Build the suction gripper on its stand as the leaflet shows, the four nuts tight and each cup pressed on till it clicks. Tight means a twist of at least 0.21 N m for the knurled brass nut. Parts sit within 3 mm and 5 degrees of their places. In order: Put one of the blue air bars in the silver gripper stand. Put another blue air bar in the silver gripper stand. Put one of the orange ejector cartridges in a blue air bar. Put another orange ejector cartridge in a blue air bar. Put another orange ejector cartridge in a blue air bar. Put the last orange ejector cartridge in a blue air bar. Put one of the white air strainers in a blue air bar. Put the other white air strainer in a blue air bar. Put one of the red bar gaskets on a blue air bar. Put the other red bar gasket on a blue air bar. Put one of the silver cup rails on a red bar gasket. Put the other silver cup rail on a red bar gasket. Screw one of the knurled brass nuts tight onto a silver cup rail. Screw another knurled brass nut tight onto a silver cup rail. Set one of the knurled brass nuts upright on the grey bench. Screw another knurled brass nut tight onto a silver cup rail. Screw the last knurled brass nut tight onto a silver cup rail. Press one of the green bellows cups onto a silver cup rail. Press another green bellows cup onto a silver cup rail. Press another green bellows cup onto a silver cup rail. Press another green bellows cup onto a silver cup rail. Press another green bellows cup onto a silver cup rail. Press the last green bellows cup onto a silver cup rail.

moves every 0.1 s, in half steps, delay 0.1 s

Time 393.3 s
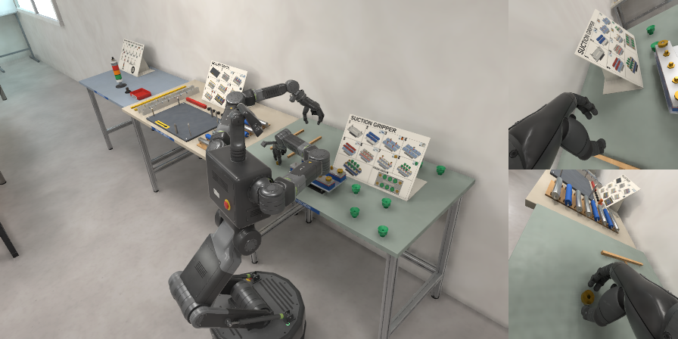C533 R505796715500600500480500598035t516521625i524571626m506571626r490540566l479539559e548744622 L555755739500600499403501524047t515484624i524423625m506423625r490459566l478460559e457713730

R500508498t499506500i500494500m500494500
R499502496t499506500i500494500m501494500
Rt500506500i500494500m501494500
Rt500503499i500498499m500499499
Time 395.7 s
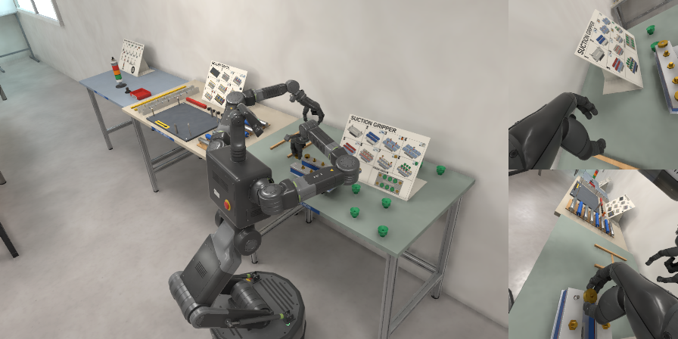C533 R529769680500600500464500593021t515527624i524564626m506564625r490543556l478542551e571733588 L555755739500600499403501524047t515484624i524423625m506423625r490459566l478460559e457713730

R500510498
R500506498
R501502496
R501500496
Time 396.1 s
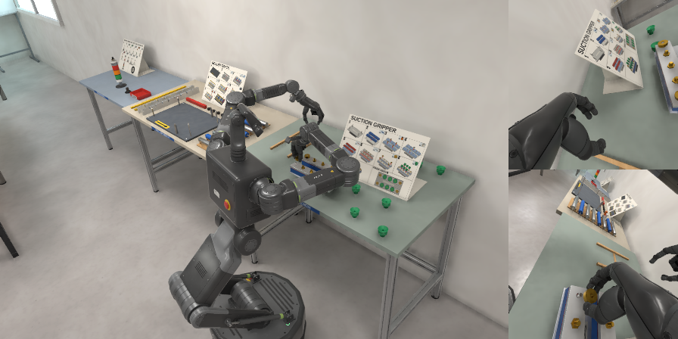C533 R529772680500600500464500593021t515527624i524564626m506564625r490543556l478542551e571735588 L555755739500600499403501524047t515484624i524423625m506423625r490459566l478460559e457713730

hold
hold
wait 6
R495500497502500501500
R491500496501500504500
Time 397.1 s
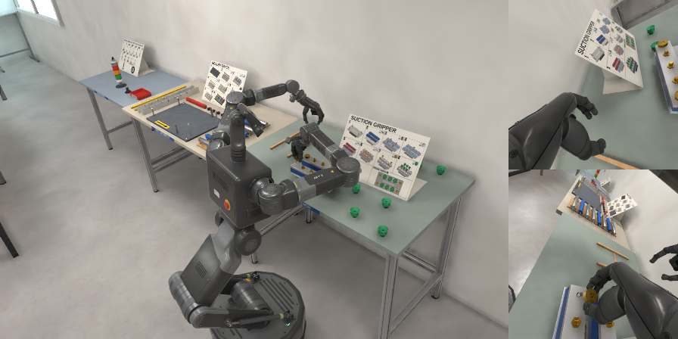C533 R529772680500600500464500593021t515527624i524564626m506564625r490543556l478542551e571735587 L555755739500600499403501524047t515484624i524423625m506423625r490459566l478460559e457713730

R488500495501500504500
R488498493
R488500495
R491500496
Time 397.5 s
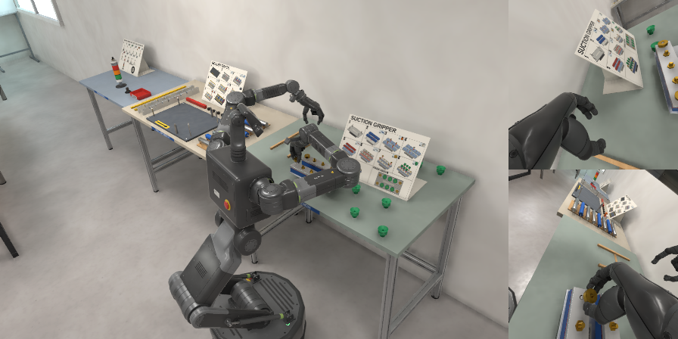C533 R527772679498600500464499593021t515527624i524564626m506564625r490543556l478542551e571736587 L555755739500600499403501524047t515484624i524423625m506423625r490459566l478460559e457713730

R493500496
R497500497
R499502496
R500502498
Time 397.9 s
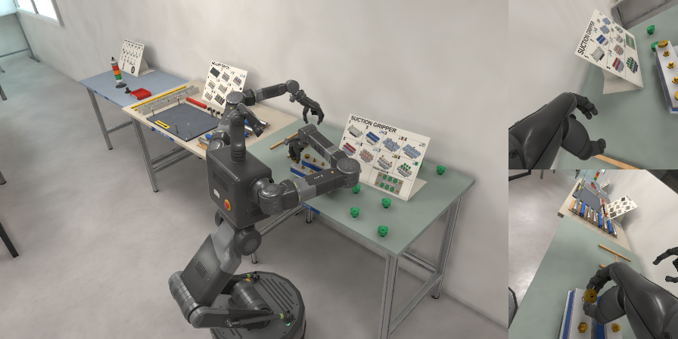C533 R526773679498600500464499593021t515527624i524564626m506564625r490543556l478542551e571736587 L555755739500600499403501524047t515484624i524423625m506423625r490459566l478460559e457713730

R499504496
R500506498
R499508496
R500508498
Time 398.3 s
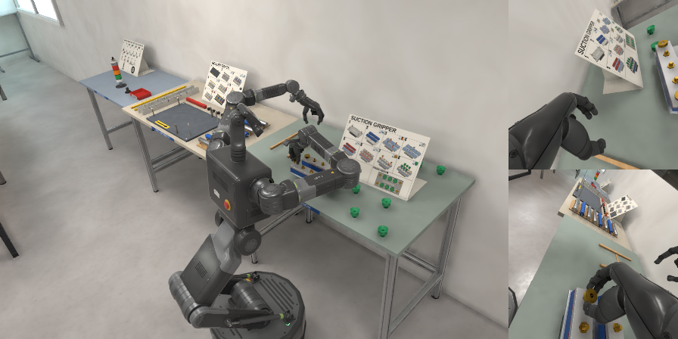C533 R526774679498600500464499593021t515527624i524564626m506564625r490543556l478542551e571737587 L555755739500600499403501524047t515484624i524423625m506423625r490459566l478460559e457713730

R499508496
R499508496
R499506496
R499498496
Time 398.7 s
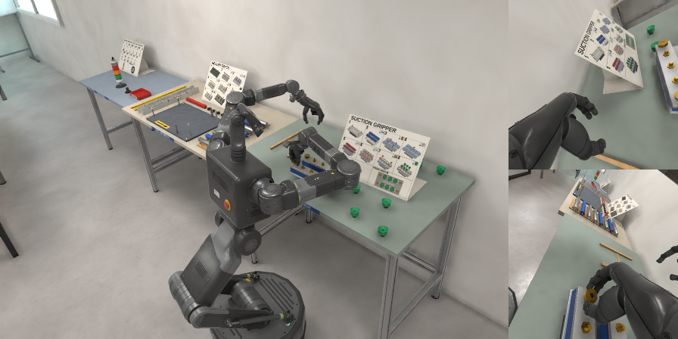C533 R526776679498600501464499593021t515527624i524564626m506564625r490543556l478542551e572739587 L555755739500600499403501524047t515484624i524423625m506423625r490459566l478460559e457713730

hold
R500498498
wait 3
Rt501510498
R492498500500500498500t501505499i500497499m500497499
R485498506499500496500t500500499i500501500m500501500
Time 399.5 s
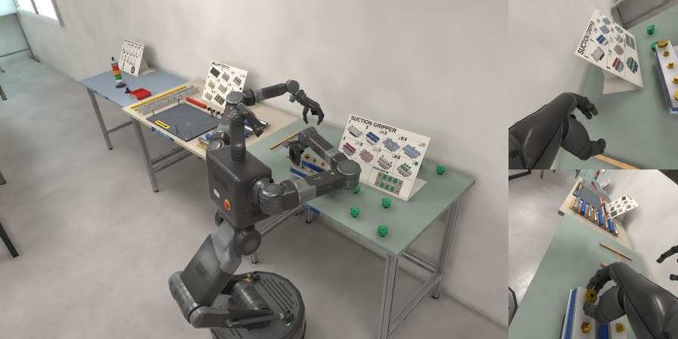C533 R526776679498600500464499593021t515527624i524564626m506564625r490543556l478542551e571739587 L555755739500600499403501524047t515484624i524423625m506423625r490459566l478460559e457713730

R477496516t500499500
R471496525i500504500m500503500
R476496528t501503499i500503500m500503500
R482498527t502507499i500504500m500504500
